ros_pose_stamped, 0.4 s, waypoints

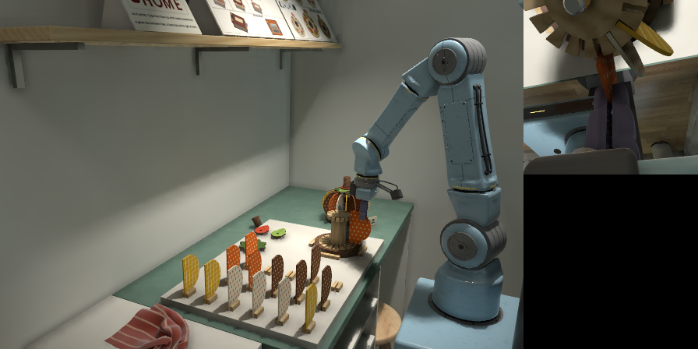R 350 -126 134, 5 1 -100, -1 -100 -1, 2. Base. Camera 47 1084 581, 45 -86 -26, -89 -46 0
pose: {position: {x: 0.3495, y: -0.1264, z: 0.1341}, orientation: {x: -1.000, y: 0.003, z: -0.023, w: 0.005}}
gripper: {position: 0.0018}
base: {forward: 0.0000, left: 0.0000, turn_left: 0.000}

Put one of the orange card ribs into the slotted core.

pose: {position: {x: 0.3595, y: -0.1268, z: 0.1330}, orientation: {x: -1.000, y: 0.002, z: -0.024, w: 0.005}}
gripper: {position: 0.0000}
base: {forward: 0.0000, left: 0.0001, turn_left: 0.000}
